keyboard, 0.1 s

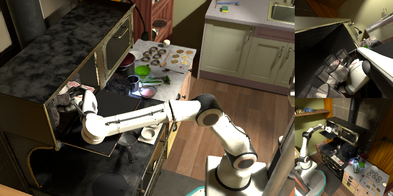R -352 865 962, -85 32 42, 44 -1 90, 72, tips 22 20 176, 33 113 178, 9 113 178, -14 57 94, -30 56 85. Base. Camera 2056, 0 66 75, 100 0 0

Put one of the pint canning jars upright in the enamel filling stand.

-
